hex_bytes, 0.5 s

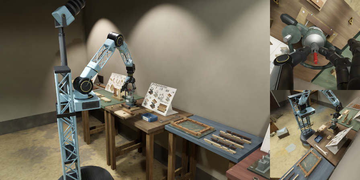R -63 528 2143, -4 100 2, -92 -5 39, 17, tips 0 -21 176, 30 95 176, 0 18 178, -30 98 175. Base. Camera 1564, 0 23 97, 100 1 0

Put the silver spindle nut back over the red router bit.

7FA807802800800800DFF80077A8288008008008008BD84680081A7FE800800800
